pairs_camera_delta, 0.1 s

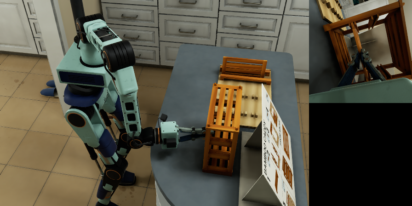R 207 115 1414, 100 -6 1, -4 -74 -67, 7. Base. Camera 1130, -4 -74 -67

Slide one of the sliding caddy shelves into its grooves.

position x=+0 y=+0 z=+0 rotation rx=+0.1 ry=-0.1 rz=+0.0 grip=+16
